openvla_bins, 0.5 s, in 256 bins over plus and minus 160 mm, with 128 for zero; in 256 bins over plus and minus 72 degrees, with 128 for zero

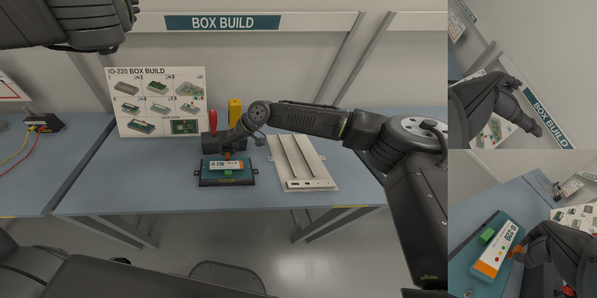R 15 19 556, 0 67 74, -100 -2 2, 3, tips 13 29 104, 14 52 105, 6 38 53, -8 34 48, -18 34 44. L -159 -320 309, 52 -62 58, 85 36 -38, 81, tips 13 10 103, 18 -89 104, 3 -89 105, -11 -90 102, -24 -88 86. Base. Camera 497, 0 -67 -74

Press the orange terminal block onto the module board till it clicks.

128 135 135 128 127 128 0 128 128 128 128 128 128 128 128 128 128 128 128 128 128 128 128 128 128 128 128 128 255 128 128 128 128 128 128 128 128 128 128 128 128 128 128 128 128 128 128
